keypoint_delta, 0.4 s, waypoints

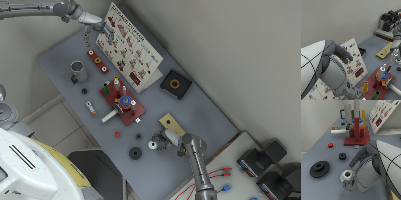R 116 1297 182, -54 78 -30, -49 0 87, 23, tips 14 23 134, 17 78 136, 7 47 81, -11 43 71. L -163 1002 588, 12 87 -49, -97 0 -24, 79, tips 11 -3 134, 26 -99 136, 7 -99 135, -11 -43 71. Base. Camera 1340, 6 95 31, 100 -7 0

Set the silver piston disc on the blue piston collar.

R489523502502500497498500505t500499500i500500500m500500500r500500500 L500500500504500501496500499t500500500i500500500m500500500r500500500 B500500500
